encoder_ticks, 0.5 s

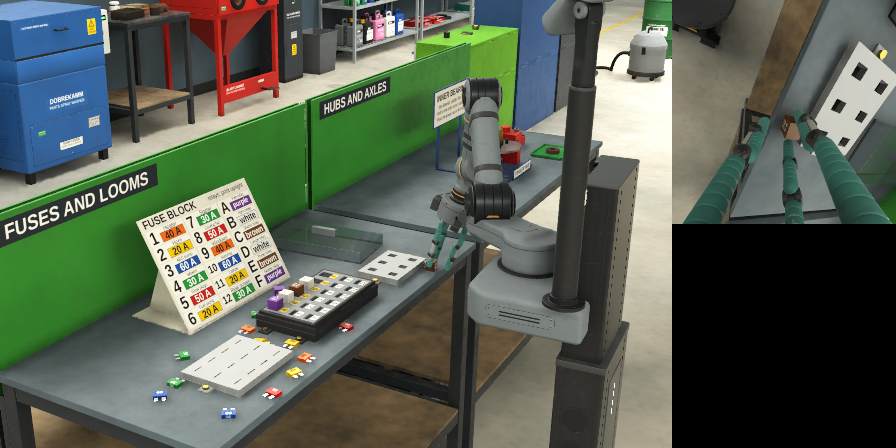R joints 32 30 33 132 61 20 -104, 410 -324 849, 29 2 -96, 42 90 15, 45. Torso joints 751. Base. Camera -466 2002 1875, 43 -83 -35, -89 -46 0
2413,2388,2426,3555,2739,2270,861,45,751,0,0,2048

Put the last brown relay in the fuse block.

2401,2407,2441,3549,2760,2269,830,0,751,0,0,2048
